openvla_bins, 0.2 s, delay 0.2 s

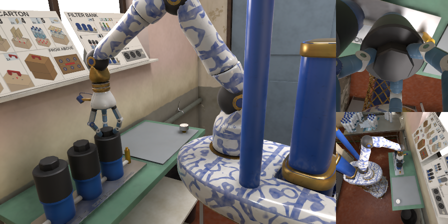R -220 66 895, 4 94 33, 70 -27 66, 43, tips 0 -29 146, 30 11 146, -19 19 145. Base. Camera 541, -5 -94 -32

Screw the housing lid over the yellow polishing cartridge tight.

128 128 128 128 128 128 84 128 125 129 131 129 129 127 129 128 128 128 128
